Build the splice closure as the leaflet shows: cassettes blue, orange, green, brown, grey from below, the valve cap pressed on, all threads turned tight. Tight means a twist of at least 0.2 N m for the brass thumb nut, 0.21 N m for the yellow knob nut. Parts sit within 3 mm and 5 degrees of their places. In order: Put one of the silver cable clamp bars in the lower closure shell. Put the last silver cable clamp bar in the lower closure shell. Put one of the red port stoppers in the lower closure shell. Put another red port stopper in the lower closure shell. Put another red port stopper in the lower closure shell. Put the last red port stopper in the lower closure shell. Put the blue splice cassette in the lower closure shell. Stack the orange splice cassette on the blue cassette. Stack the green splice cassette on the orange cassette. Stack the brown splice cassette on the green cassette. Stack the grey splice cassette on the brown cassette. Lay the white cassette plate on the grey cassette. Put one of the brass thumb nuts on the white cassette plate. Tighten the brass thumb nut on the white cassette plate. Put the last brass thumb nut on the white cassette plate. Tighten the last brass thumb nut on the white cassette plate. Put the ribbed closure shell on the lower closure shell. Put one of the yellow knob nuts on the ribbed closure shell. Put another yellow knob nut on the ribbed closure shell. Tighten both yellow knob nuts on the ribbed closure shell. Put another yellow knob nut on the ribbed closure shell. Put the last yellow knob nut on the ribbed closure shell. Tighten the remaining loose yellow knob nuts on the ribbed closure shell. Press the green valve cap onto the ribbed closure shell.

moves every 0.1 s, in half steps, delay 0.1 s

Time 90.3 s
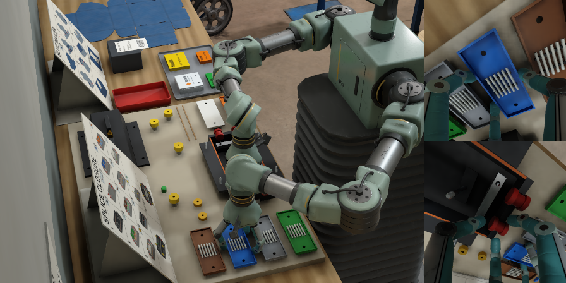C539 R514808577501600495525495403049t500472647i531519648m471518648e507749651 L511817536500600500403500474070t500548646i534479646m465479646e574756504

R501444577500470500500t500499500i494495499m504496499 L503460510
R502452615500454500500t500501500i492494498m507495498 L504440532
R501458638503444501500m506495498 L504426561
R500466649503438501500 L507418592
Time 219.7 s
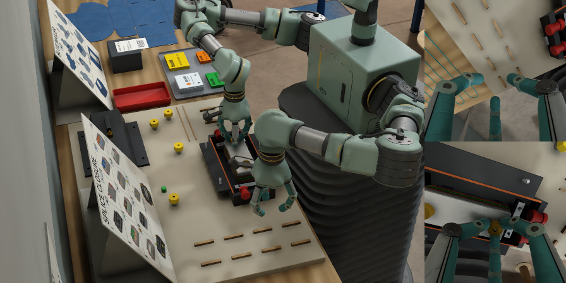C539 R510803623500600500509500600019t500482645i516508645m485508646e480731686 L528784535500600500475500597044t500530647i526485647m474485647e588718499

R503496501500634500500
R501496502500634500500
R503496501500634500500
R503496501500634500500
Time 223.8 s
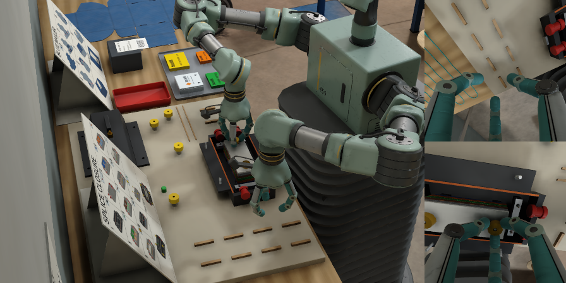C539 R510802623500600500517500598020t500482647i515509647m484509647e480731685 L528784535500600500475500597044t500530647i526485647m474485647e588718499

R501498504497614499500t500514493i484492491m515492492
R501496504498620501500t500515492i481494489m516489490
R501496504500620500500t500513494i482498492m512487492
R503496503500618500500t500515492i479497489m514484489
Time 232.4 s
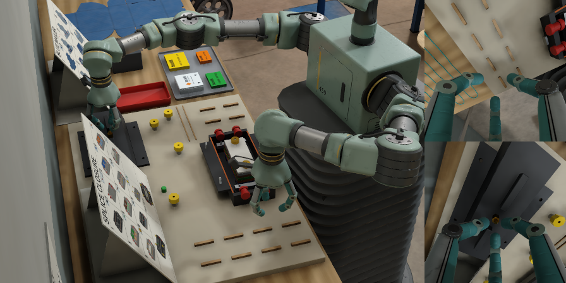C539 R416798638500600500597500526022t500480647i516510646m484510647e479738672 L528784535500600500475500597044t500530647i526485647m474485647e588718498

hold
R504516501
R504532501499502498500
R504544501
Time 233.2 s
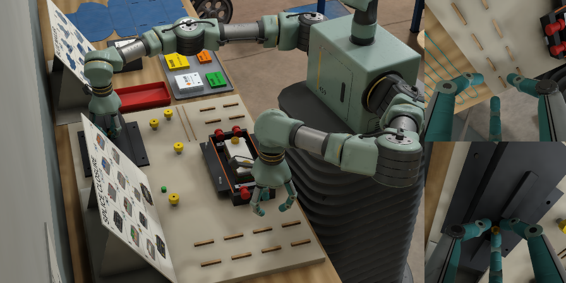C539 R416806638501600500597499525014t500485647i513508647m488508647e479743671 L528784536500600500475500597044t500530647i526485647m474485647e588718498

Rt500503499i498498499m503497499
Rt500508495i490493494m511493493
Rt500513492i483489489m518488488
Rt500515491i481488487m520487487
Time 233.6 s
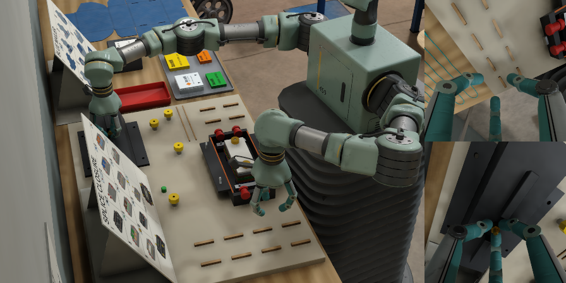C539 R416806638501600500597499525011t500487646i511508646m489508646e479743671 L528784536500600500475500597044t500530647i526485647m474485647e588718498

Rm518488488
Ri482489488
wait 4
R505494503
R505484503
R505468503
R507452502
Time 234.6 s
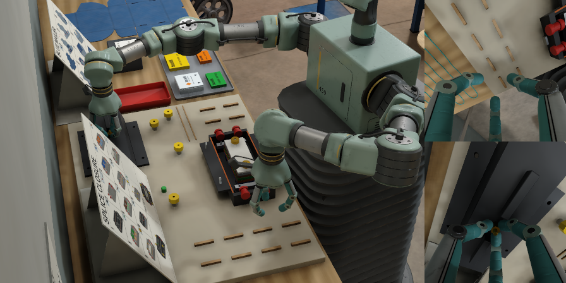C539 R416805638501600500597499525010t500487646i511508646m489508646e479742671 L528784536500600500475500597044t500530647i526485647m474485647e588718498

R511440503
R523422506
R535410510
R555424516
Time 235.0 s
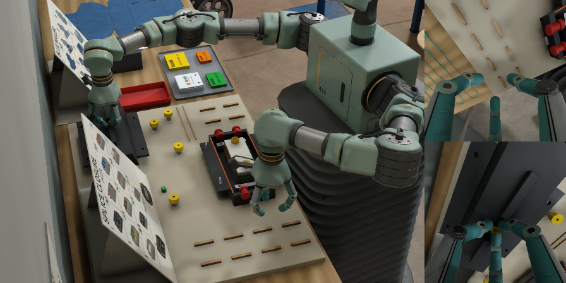C539 R417795639500600500597500525010t500487646i511508646m489508646e479737673 L528784535500600500475500597044t500530647i526485647m474485647e588718498

R575452521500500500500
R587476523
R601484528
R618490531
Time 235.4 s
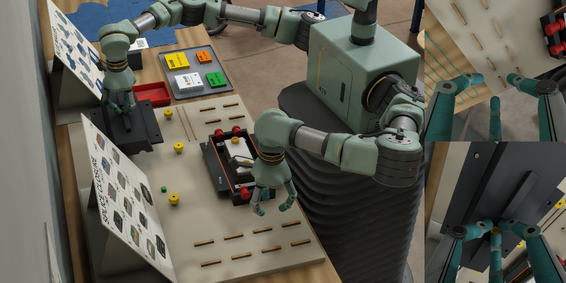C539 R430787642500600500597500525010t500487646i511508646m489508646e480729690 L528784536500600500475500597044t500530647i526485647m474485647e588718498

R635492525
R648494513
R646492484
R637490447
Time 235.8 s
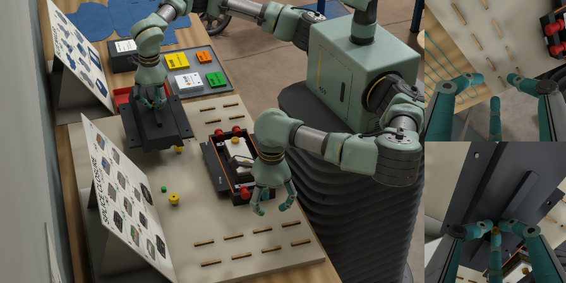C539 R457786645499600500597501525010t500487646i511508646m489508646e485728710 L528784536500600500475500597044t500530647i526485647m474485647e588718498

R622488412
R611488391
R604486382
R599486381
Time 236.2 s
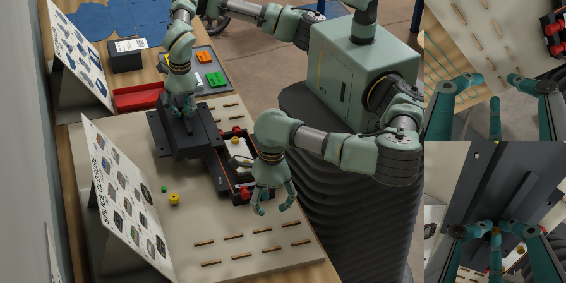C539 R477785628500600500597500525010t500487646i511508646m489508646e482727698 L528784536500600500475500597044t500530647i526485647m474485647e588718498

R592486392
R582488406
R567488425
R549490443
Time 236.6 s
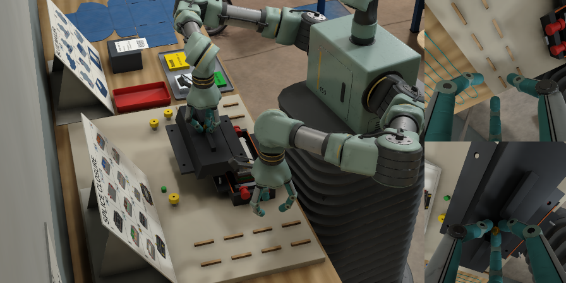C539 R492783610500600500597500525010t500487646i511508646m489508646e481726679 L528784535500600500475500597044t500530647i526485647m474485647e588718498

R533492465
hold
R507496496
R501496502
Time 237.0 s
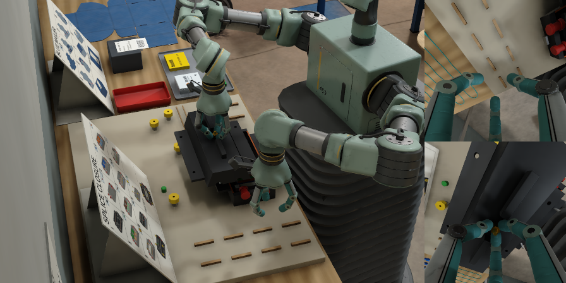C539 R496783605500600500597500525010t500487646i511508646m489508646e481725674 L528784535500600500475500597044t500530647i526485647m474485647e588718498

hold
hold
hold
hold
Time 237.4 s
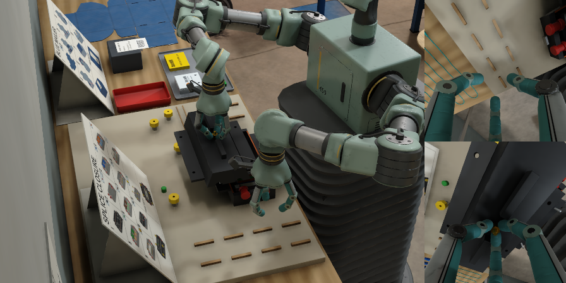C539 R495783605500600500597500525010t500487646i511508646m489508646e481725674 L528784535500600500475500597044t500530647i526485647m474485647e588718498

R499494504
hold
hold
R501496502
hold
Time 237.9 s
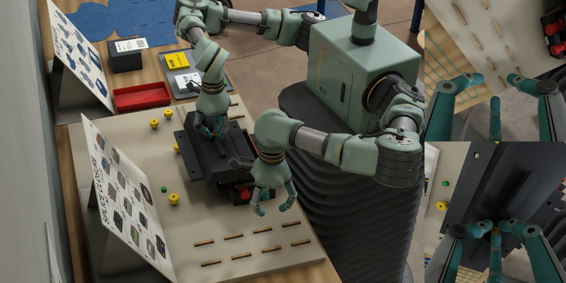C539 R495783605500600500597500525010t500487646i511508646m489508646e481725674 L528784535500600500475500597044t500530647i526485647m474485647e588718498

hold
R519496507
R540496513i483488488
R565496522
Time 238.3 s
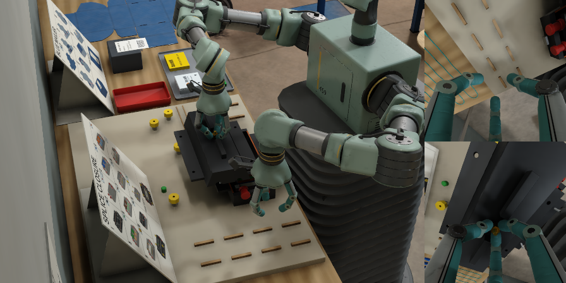C539 R496783605500600500597500525010t500487646i511508646m489508646e481725674 L528784535500600500475500597044t500530647i526485647m474485647e588718498

R581498525500502500500
R581504525
R567512521
R542524514499500498500
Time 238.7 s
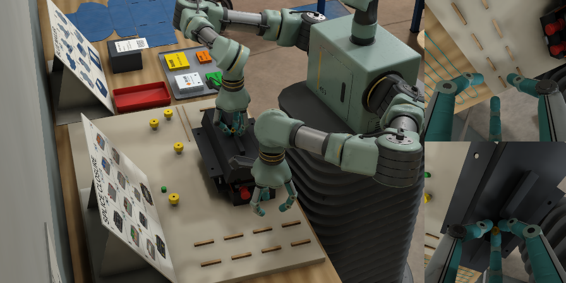C539 R511784609500600500597500524010t500487646i511507646m489507646e481727672 L528784535500600500475500597044t500530647i526485647m474485647e588718498

R519530507
R506522505
R501508502
hold
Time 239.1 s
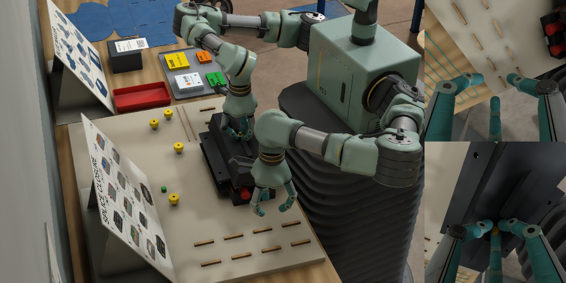C539 R513789610501600500597499524010t500487646i511507646m489507646e480731672 L528785535500600500475500597044t500530647i526485647m474485647e588718498

hold
R503500503498502501500 L482502516500498500500
R503504503499502503500 L457510530500496500500
R501508504 L424522551500494500500
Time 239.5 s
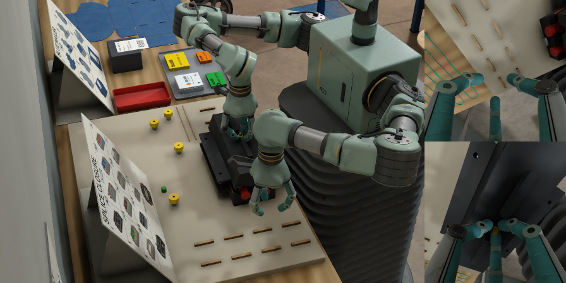C539 R514790610500600499597500524010t500487646i511507646m489507646e480731672 L525785537500600501474500597044t500530647i526485647m474485647e584718500

R499510503 L403530565500492500500
R499506504 L389534574498490501500
R501502504 L386534577499490503500
L386532577499490503500
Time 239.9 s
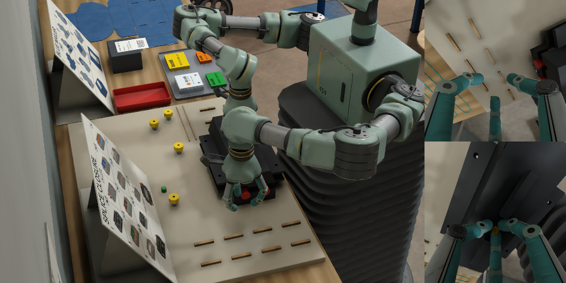C539 R513792610500600499597500523010t500487646i511507646m489507646e480732672 L506791549501600500468500595044t500530647i526485647m474485647e563721510

R503498501 L388532577501490502500
R504498499 L388532577501490502500
Ri482489488m517488489 L388534577501492502500
R504496501 L387534575501492502500
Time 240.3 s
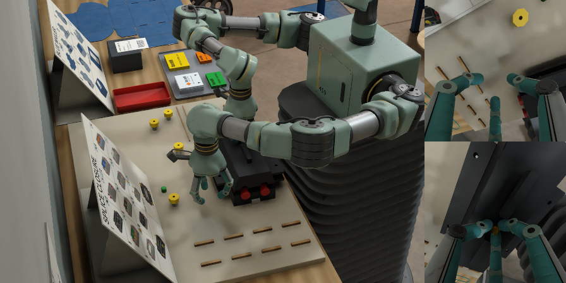C539 R513792610500600499597501524010t500487646i511507646m489507646e480732672 L488797561501600500463500593044t500530647i526485647m474485647e549725521

R505498503 L392532571501492502500
R503504503 L409526559499492503500
R503512501 L434518545499494503500
R502518499 L464510526
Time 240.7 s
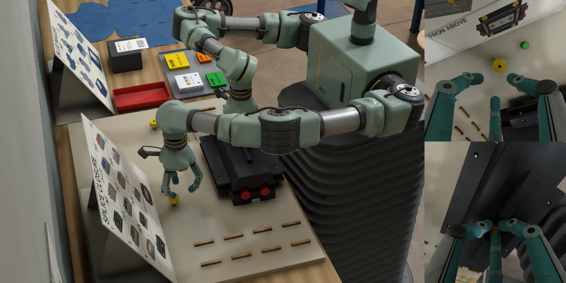C539 R513793610500600499597500523010t500487646i511507645m489507646e479733671 L468803574501600500459500591044t500530647i526485647m474485647e532733545

R502520499 L486502509
R504512499
R504506499t500511494i486491491m513491492
Rt500504499i495497498m505497498
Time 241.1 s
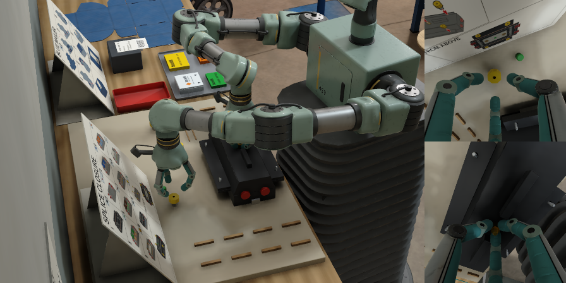C539 R513796610500600499597500523010t500487646i511507645m489507646e479736671 L466804575500600500458500591044t500530647i526485647m474485647e530734548

Rt500499500i501500500m499500500
Rt500498500i502501500m498501500
Rt500497500i503502500m497502500
hold
Rt500498500m498501500
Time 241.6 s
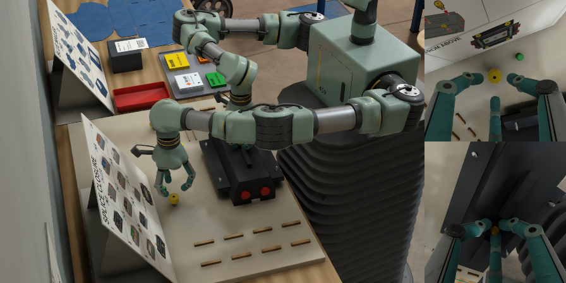C539 R513797610500600499597500523016t500483646i513508646m487509646e479736671 L466804575500600500458500591044t500530647i526485647m474485647e530734548

hold
R503494501
R503472501
R499450504
R486442517500488500500
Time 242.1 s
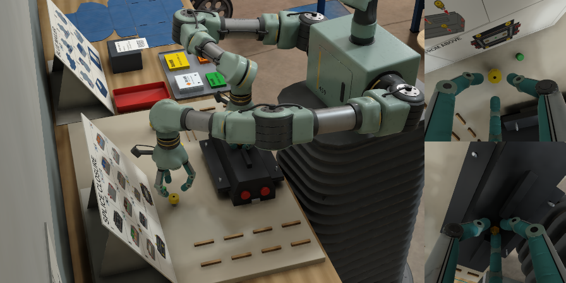C539 R513794610500600499597500524019t500482646i515509646m486509646e479733672 L466804575500600500458500591044t500530647i526485647m474485647e530734548

R469450537500472500500i501500500m499500500
R445470567500452500500t500499500m498500500
R426486592500438500500i502500500
R412496607500430500500t500499500
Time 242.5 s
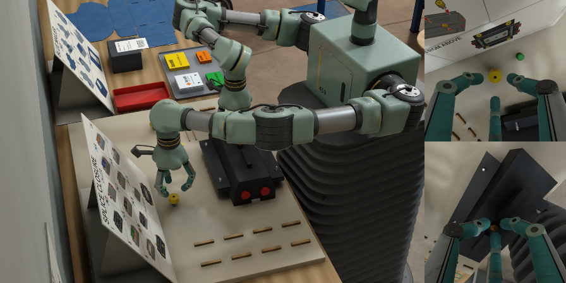C539 R506787618500600499591501542020t500482646i515509646m484509646e480728687 L466804575500600500458500591044t500530647i526485647m474485647e530734548

R408498610501428502500
R408498608501428502500
R410498607503426501500
R410502607503426501500
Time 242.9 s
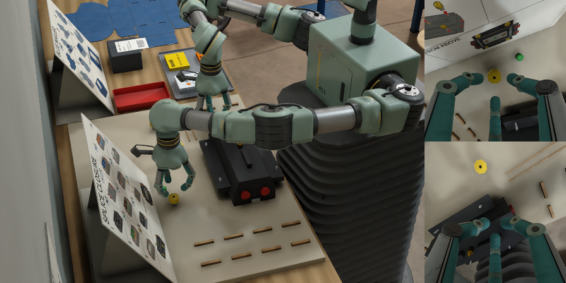C539 R489787638500600499564501577022t500481646i517509646m484509646e486727711 L466804576500600500458500591044t500530647i526485647m474485647e530734548

R410512607501424502500t500495500i504503500m496503500
R411526605501424502500t500489500i509506500m490506500
R414542602501424502500
R420558594501426502500
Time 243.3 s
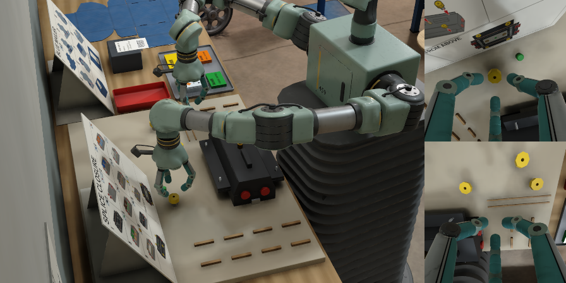C539 R473790657501600499523501597035t500474646i522513646m478513646e493729727 L466804575500600500458500591044t500530647i526485647m474485647e530734548

R427566588501430502500
R441560573501440504500
R454544556501454504500
R476524530503474501500
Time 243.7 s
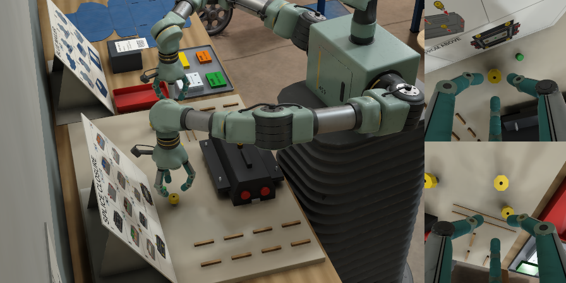C539 R461801671501600499486501599044t500470646i525515646m474515646e496734732 L466804575500600500458500591044t500530647i526485647m474485647e530734548

hold
hold
hold
hold
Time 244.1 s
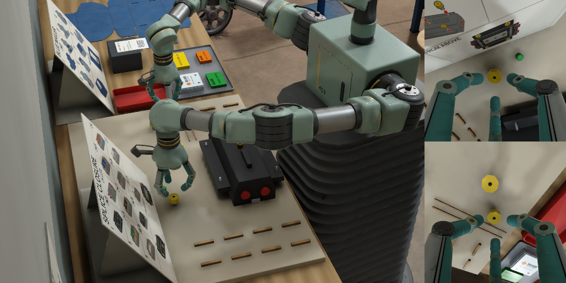C539 R457804675500600500475500597044t500470646i526515646m474515646e496735733 L466804575500600500458500591044t500530647i526485647m474485647e530734547

hold
hold
R503496497
R505496494 L506498498
hold
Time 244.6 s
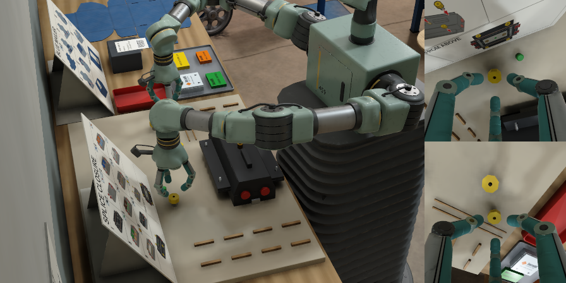C539 R457804675500600500475500597044t500470646i526515646m474515646e496735733 L466804575500600500458500591044t500530647i526485647m474485647e530734548

hold
L504496499
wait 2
R502516499498498501500 L504518499
R502536499 L504538499
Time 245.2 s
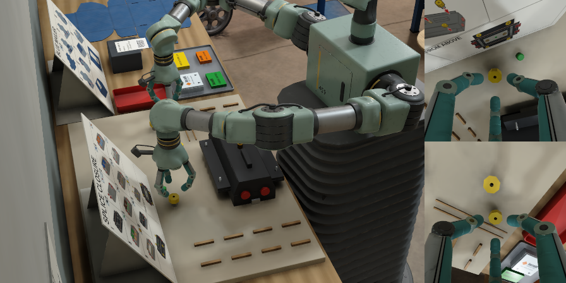C539 R458804675500600500475500597044t500470646i526515646m474515646e496735733 L466804575500600500458500591044t500530647i526485647m474485647e531734547

R504550499 L504552499
R502546499t500504500i498498500m503498500e490514488 L502546499t500496500i496502500m504502500
R504528499t500510500i491495500m509494500 L504528499t500492500i493504500m507504500
Rt500503499i497498499m503498499 L504510499t500496499i495503498m505503498
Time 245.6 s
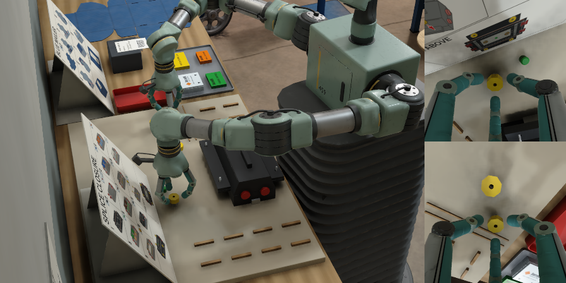C539 R458813675500600499474501597041t500472646i525514646m475515646e495738733 L466813575500600500458500591040t500528647i524486647m476486647e530740547

R504498499t500502500i499499500m501499500 Lt500498500i498502500m502502500
Rt500504500i497498500m503498500 Lt500499500i500501500m501500500
Rt500503501i498499501m502499501 Lt500495499i495503499m505503499
Rt500504501i497498501m503498501 Lt500497500i498501500m502501500
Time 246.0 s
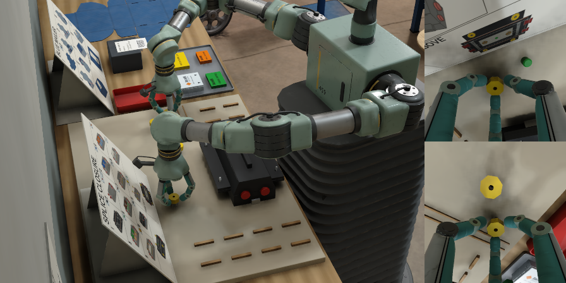C539 R458813674500600499474501597030t500478646i520512646m479512646e495738733 L466813575500600500458500591031t500524646i521488646m480488646e530740547

Rt500501500i499500500m501500500 Li498501499m502501499
Rt500505498i494497498m506497498 Lt500496499i495503498m506503498
Rt500508496i490494495m510494495 Lt500492496i490506495m511506495
Rt500509496i488493494m512493494 Lt500492496i489506495m511506495
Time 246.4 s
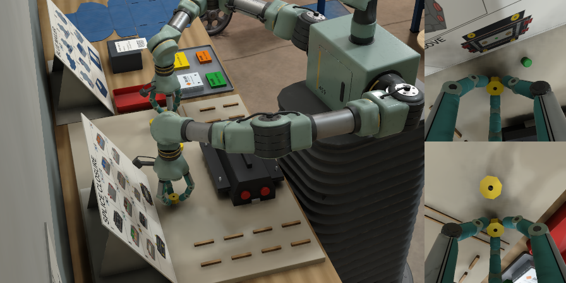C539 R458813674500600499474501597026t500480646i518511646m481511646e495738733 L466813575500600500458500591025t500521646i518490645m482490646e530740547

hold
hold
Li490504496m510506495
R504494499i490494495 L504496499t500496499i494502498m506504497
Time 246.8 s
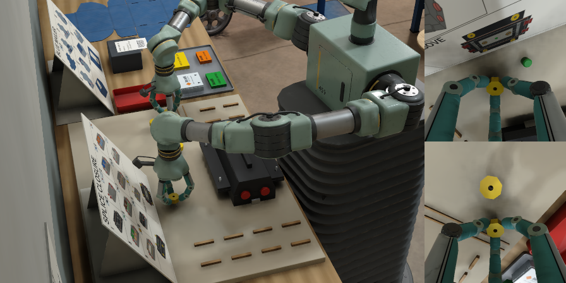C539 R458813674500600499474501597024t500481646i517510646m482510646e495738733 L466813575500600500458500591024t500520645i517491645m483490645e530740547

R504484499 L504486499
R504470499500496500500 L504472499500494500500
R502444499501480502500 L504454499500472500500
R502420499501458502500 L504442499500442500500
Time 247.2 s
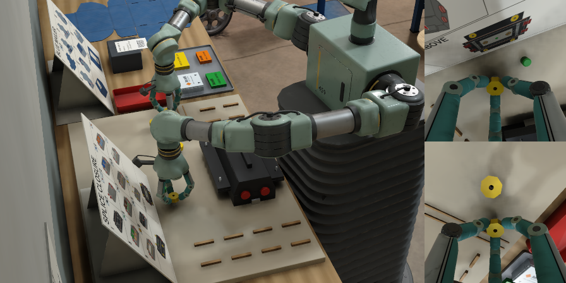C539 R458810674500600499473501596024t500481646i517510646m482510646e496736733 L466811575500600500456500590024t500520646i518490645m483490646e530738547

R504392499500428500500 L504436499500408500500
R504380501502410499500 L504434499500382500500
R504390499502414499500 L504432499500368500500t500494497i492503496m508505496
R504416499502432499500 L504432499500364500500t500493497i491504496m509506496
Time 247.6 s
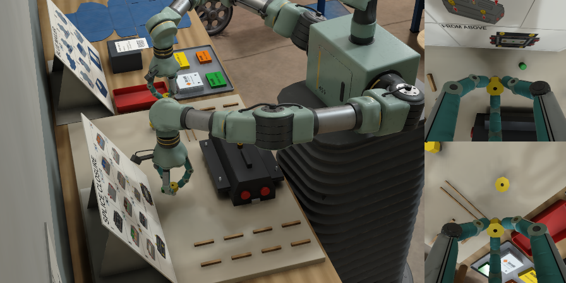C539 R458792675500600499435500576024t500481646i517510646m482510646e498727733 L466800575500600500414500551024t500520646i518490645m482490646e531732547

R502452499500458500500 L504434499500364500500i490504496m510506495
R502478499 L504436501500368500500
L504444501500386500500
L504456501500412500500
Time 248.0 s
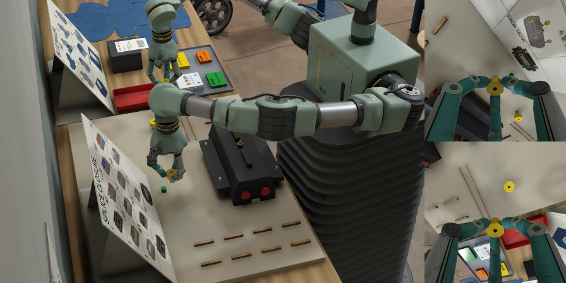C539 R458784675500600499418500557024t500481646i517510646m482510646e499724733 L466788575500600500404500471024t500520646i517490645m482490645e532726548

L504474499500448500500
L504488499500476500500
hold
hold
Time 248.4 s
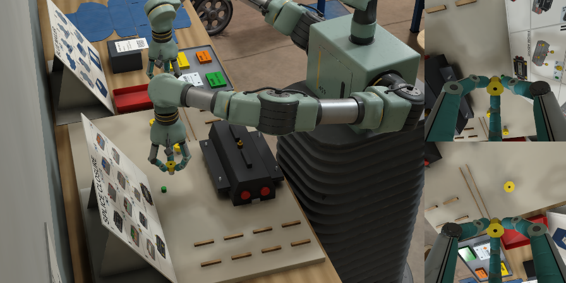C539 R458784675500600499418500557024t500481646i517510646m482510646e499724733 L466784575500600500418500443024t500520646i517490645m482490645e532724549

hold
B497497495
B489488482
B478476466
